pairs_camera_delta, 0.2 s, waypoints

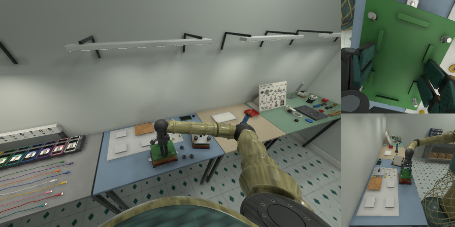R -56 255 828, 0 77 64, -29 -61 74, 79. Base. Camera 829, 0 -77 -64

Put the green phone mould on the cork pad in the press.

position x=-1 y=+5 z=+3 rotation rx=+0.1 ry=+0.0 rz=+0.0 grip=-10 | base forward=+0 left=+0 turn_left=+0.0
